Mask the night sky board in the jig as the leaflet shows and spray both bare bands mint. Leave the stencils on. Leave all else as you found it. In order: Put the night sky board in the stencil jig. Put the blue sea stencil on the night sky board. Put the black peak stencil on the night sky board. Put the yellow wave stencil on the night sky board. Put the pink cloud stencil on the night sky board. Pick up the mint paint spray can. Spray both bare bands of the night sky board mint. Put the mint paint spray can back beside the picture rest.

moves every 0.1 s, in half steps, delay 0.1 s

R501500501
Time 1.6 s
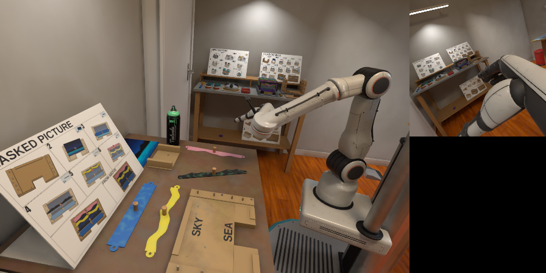C525 R565589513467543584584472547136t521485675i530648677m506649678r482650673l460647646e653531452

hold
Ri501500500m501500500r500485502l500497502
Ri503500500m502500500r501441491l502469509
Ri503500500m503500500r502416458l509424494
Rr503430425l510414454
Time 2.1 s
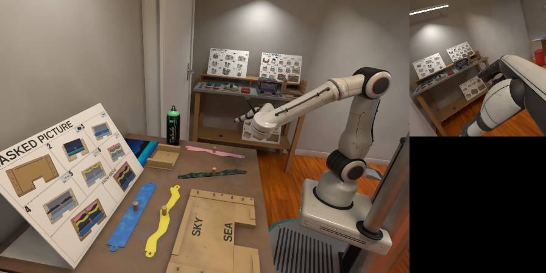C525 R565590513467543584584472547136t521485675i532648677m507649678r483607670l462626654e653531452

Rr502470440l506446436
Rr501494471l501487452
Ri501500500r501500495l499502479
Ri498501500m498504500r501500493l500502494
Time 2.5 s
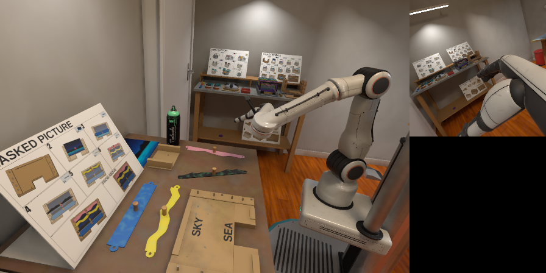C525 R565589513467543584584472547136t521484675i533648677m509649678r485557601l469555591e653531452

Ri498509496m497512497
Ri499505498m498512497
Ri501505498m499512497
Ri501505498m500512496
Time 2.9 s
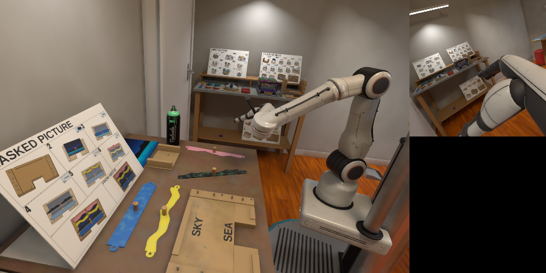C525 R565589513467543584584472547136t521484675i531651676m506661675r486557594l469556587e653531452

Rm500512496
Ri500505498m500512495
Ri500505498m500511495
Ri500505498m500509496
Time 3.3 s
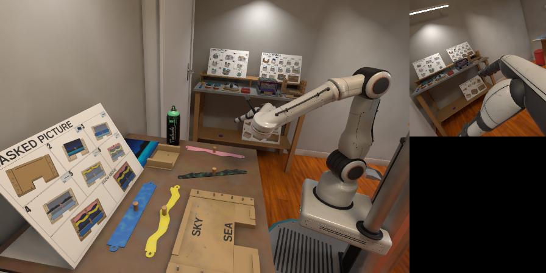C525 R565589513467543584584472547136t521484675i532654675m506676670r486557594l469556587e653531452

Ri501505498m500506498
Ri501505498m500504499
Ri501505498m500504499
Ri500505498m500504499
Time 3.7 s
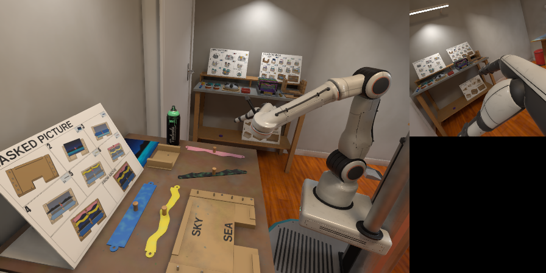C525 R565589513467543584584472547136t521484675i533660673m506685667r486557594l469556587e653531452

Ri500505498m500504499
Ri500505498m500504499
Ri500505497m500504498
R503498500i500505497m500504498
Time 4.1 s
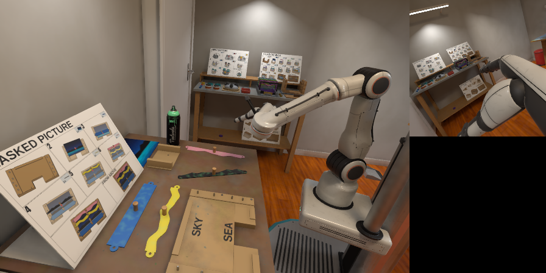C525 R565589513467543584584472547136t521484675i533667669m506690665r486557594l469556587e653531452

Ri500505497m500504498
R501498501i501505497m500503499
Ri501505497m500503499
Ri501505497m500503499
Ri500505497
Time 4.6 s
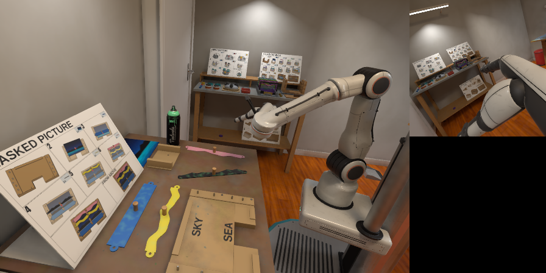C525 R565589513467543584584472547136t521484675i533667669m506697663r486557594l469556587e653531452

R503494500i500505497
R503484500i500505497e500486500
R501474501e500472500
R501468501i500505497e497464500
R501460501i500505497e500462500
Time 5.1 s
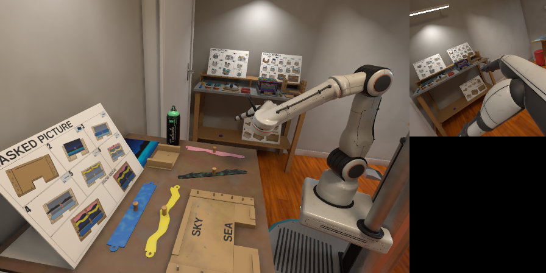C525 R565586513467543584584472547136t521484675i533671667m506698662r486557594l469556587e654528452

R501450501e503460500
R501450501i501504497e504460502
R501456501i501504497e500460500
R501458501i501504497e500458500
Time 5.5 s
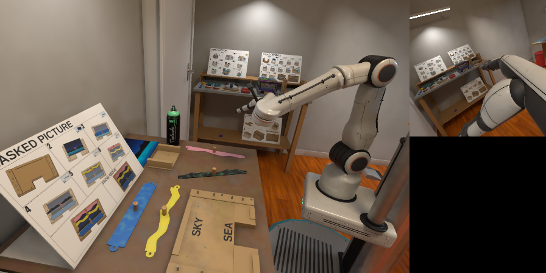C525 R565576513467543584584472547136t521484675i534676664m506698662r486557594l469556587e654519452

R501458501e500458500
R503456500e500458500
R503458500e500458500
R501460501e497458500
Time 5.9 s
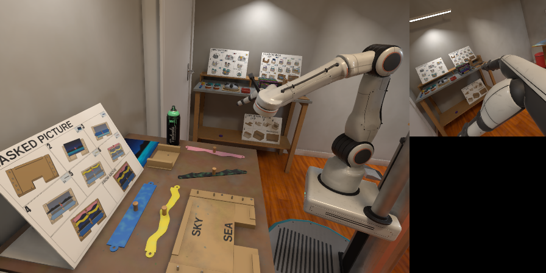C525 R565567513467543584584472547136t521484675i534675664m506698662r486557594l469556587e654510452

R501458501e497458500
R501456501e500458500
R500458500e500458500
R501458501e500460500
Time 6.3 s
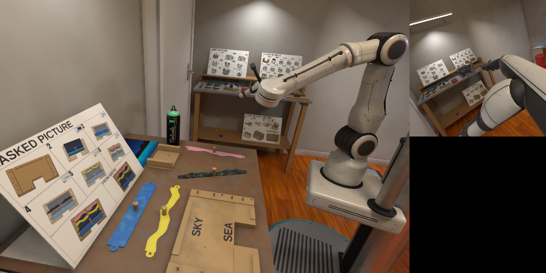C525 R565558513467543584584472547136t521484675i534675664m506698662r486557594l469556587e654501452

R501460501e500460500
R503460500e500460500
R501458501e500458500
R501458501e500458500
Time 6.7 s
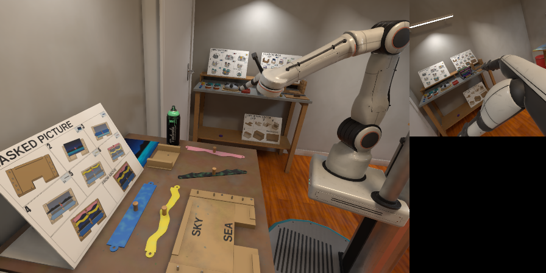C525 R565549513467543584584472547136t521484675i534676664m506698662r486557594l469556587e654492452

R501460501e500458500
R503458500e500460500
R501456501e500460500
R501460501e500460500
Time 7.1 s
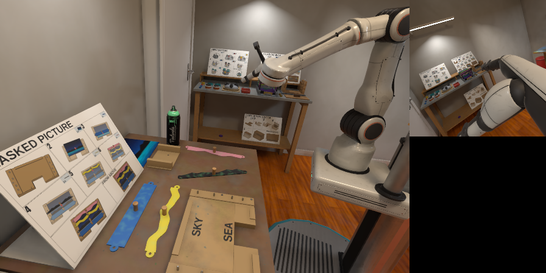C525 R565540513467543584584472547136t521484675i534676664m506698662r486557594l469556587e654483452

R501462501e497460500
R501462501e497460500
R501464501e497460500
R503470500e494460500
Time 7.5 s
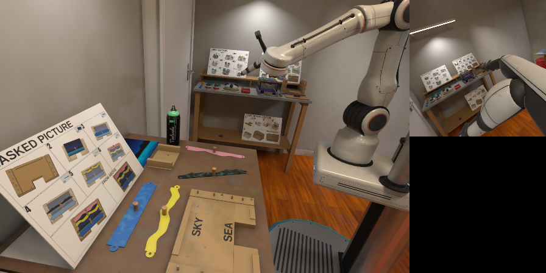C525 R565531513467543584584472547136t521484675i534676664m506698662r486557594l469556587e654474452

R503480500e497472500
R501490501e500488500
R501496501
hold
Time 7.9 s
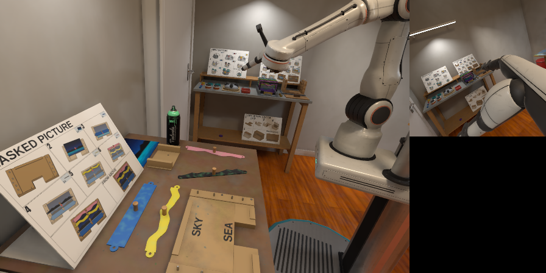C525 R565527513467543584584472547136t521484675i534676664m506698662r486557594l469556587e653468452

hold
hold
B502499500
B512496500
B526492500
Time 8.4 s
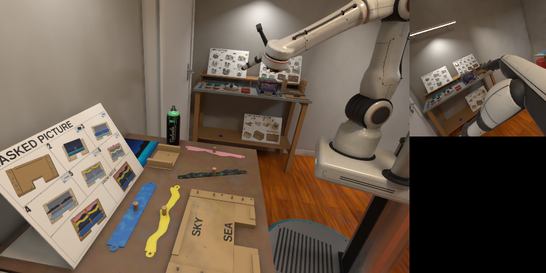C525 R565527513467543584584472547136t521484675i534676664m506698662r486557594l469556587e653468452

Ri500505497 B539487501
B544485501
Ri500504497 B540487501
Ri500504497 B528491500
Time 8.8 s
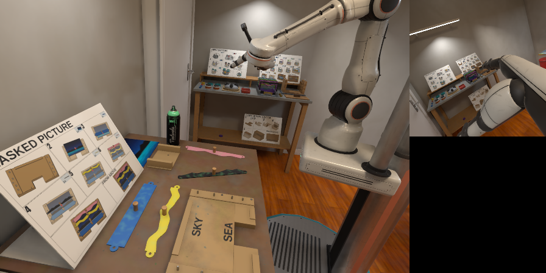C525 R552527526467543584584472547136t521484675i534680661m506698662r486557594l469556587e642468463

Ri500504497
Ri501505496
Ri501504497
Ri501504496
